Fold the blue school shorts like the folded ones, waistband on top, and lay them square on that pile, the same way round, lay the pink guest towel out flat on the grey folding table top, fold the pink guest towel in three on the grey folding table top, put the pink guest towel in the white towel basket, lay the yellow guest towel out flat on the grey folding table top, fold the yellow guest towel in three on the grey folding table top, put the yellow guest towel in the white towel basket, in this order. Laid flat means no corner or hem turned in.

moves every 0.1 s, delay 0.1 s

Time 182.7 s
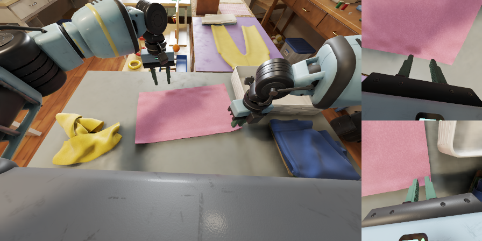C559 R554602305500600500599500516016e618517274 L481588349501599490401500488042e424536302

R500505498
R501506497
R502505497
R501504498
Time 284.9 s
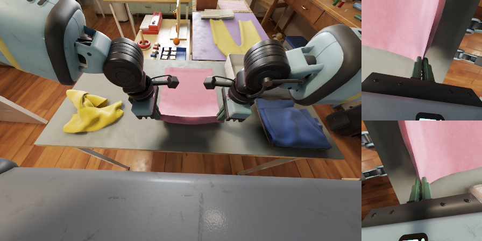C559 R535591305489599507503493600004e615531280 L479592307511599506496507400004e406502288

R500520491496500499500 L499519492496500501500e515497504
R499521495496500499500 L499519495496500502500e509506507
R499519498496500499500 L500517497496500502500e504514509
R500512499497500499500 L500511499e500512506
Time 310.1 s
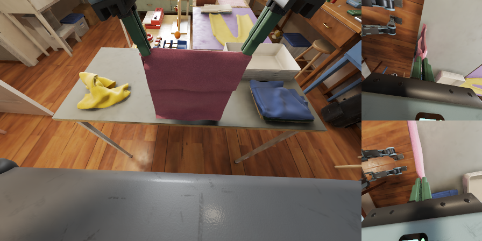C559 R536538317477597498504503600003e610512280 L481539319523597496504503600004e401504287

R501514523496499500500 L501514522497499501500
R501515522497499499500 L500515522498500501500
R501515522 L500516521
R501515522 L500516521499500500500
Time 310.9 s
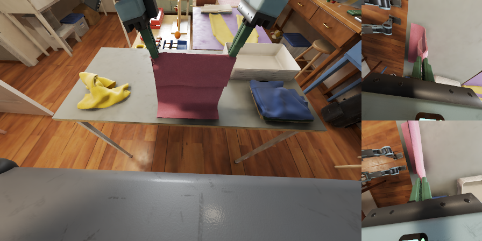C559 R537551336478597491503510600003e601519287 L482552337522597490503509599004e411512295

R501515519 L500515519e511506505
R501514518 L500514518e512507506
R501514517 L501514517499500501500
R501512515 L501512516
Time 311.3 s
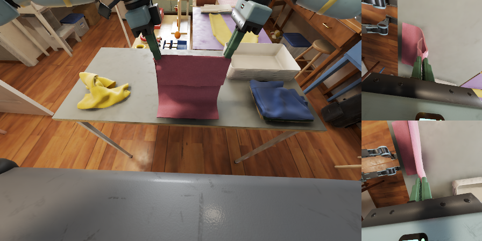C559 R537557344478597491503510600003e596522290 L482559346521597490503510599004e416515297

R501512514499500499500 L500511514
R500510512 L500509512
R500506507 L499506507
hold
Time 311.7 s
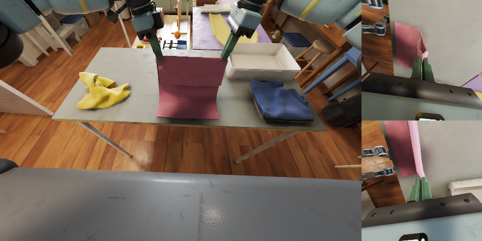C559 R537562350479597490503511599003e591524293 L482563352521597489503511599004e421518299

hold
hold
hold
hold
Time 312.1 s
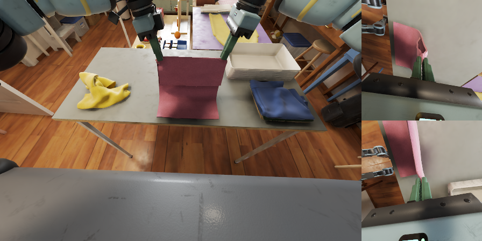C559 R537563351479597491503510599003e591524293 L482564352521597489503510599004e421519299

hold
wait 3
R500505499502500500500 L500505500502500500500
R500510498504500500500 L500510499504500500500
R500513496505500500500e516502494 L499512497505501500500
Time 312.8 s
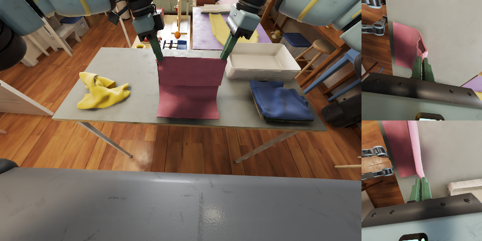C559 R537563351479597492503509600003e592525292 L482565352521597491503509600004e420519299

R500514495506501500500 L499512496506501500500
R500515495507501500500 L499514495507500500500e486500497
R499516494507501500500 L499515495507500500500e485501496
R499516493507500500500 L499515494507501499500e485502496
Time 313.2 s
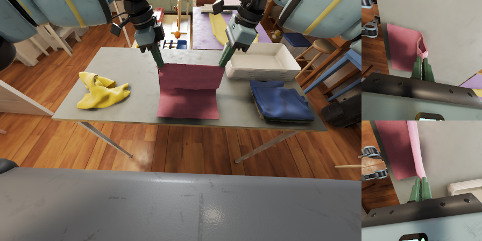C559 R537569349479598501504500600003e598526290 L482571351520598499503500600004e415520298

R499517492508500500500 L499517492507501499500
R500518490508501499500 L499516490508500500500
R500518488508501499500 L499515489509500500500
R499516486509500500500 L499514487509501500500
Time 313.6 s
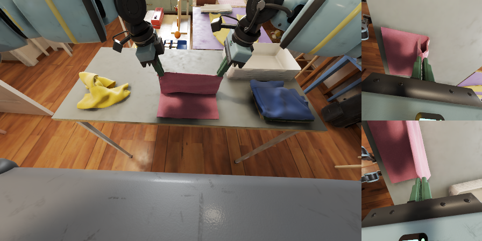C559 R537577345480597512504489599003e605529287 L481578348521597510504489599004e408521296

R499514485509500500500 L499513485508501499500
R500513483509500499500 L499512483509500499500
R500512482509500499500 L499511481509500500500
R499511482509500500500 L499510481509500500500e490496494
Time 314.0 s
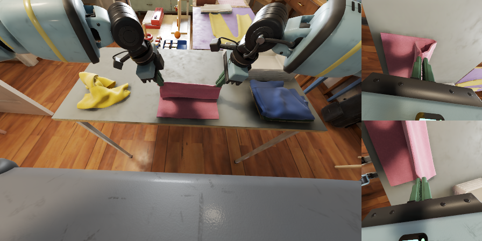C559 R537583339480595525504475597003e612532282 L481584341522595523504476597004e401522293

R499511483509500500500 L499510482509500500500
R500511484509501499500 L500511484509501499500
R500511485509501499500 L499511485508501499500
R499511486508500499500 L499511486508500500500
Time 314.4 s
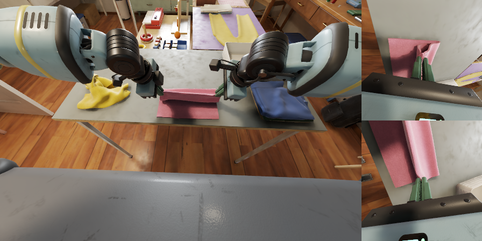C559 R536588331481591538505462593003e617535279 L481588334522591536505463593004e397522291

R500511487508500499500 L499510486509500500500
R500510487509500500500 L499510487509500500500
R499510487509500500500 L499510487508500500500
R499510487508500499500 L500510487508500500500
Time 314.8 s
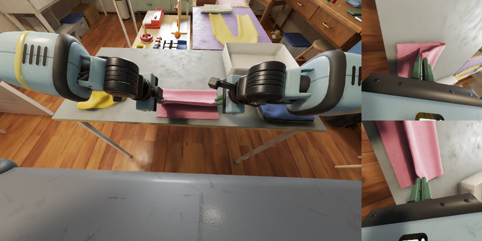C559 R536593325481585549505451587003e620539276 L480593328523585547504451587004e394525290

R500509488507500499500 L500510488508501500500
R500509489507500500500 L499509489507501499500
R500508490507501500500 L499509490506500499500
R500508490506501499500 L499508491506500500500
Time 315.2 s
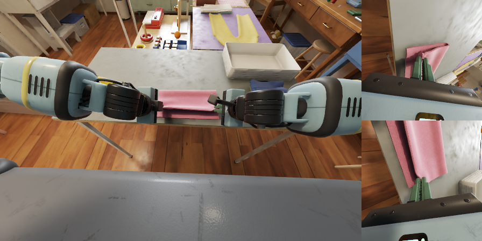C559 R536597320482579558505442581003e621543275 L480597323524579556505442581004e394530290

R500507492505500499500 L500507492505500500500e503506502
R500504495 L500504495503500500500
hold
hold
